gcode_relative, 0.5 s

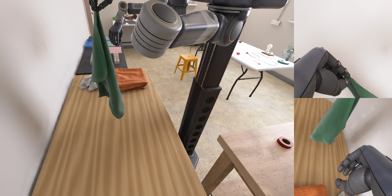R 413 -352 1191, 5 8 -100, 50 86 9, 13, tips 15 33 125, 21 61 126, 4 61 125, -12 62 121, -28 64 109. L 498 12 1442, 56 -10 -82, -80 16 -57, 0, tips 16 -39 124, 21 -49 125, 4 -46 125, -13 -47 122, -27 -49 109. Base. Camera 448 661 1507, -19 -76 -62, -98 22 4

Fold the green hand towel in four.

T1 G91 G1 X-0.2 Y0.5 Z0.2 A0.0 B0.0 C0.0 S13.7
T2 G91 G1 X0.0 Y-5.3 Z0.2 A-0.3 B-0.2 C0.3 S0.1
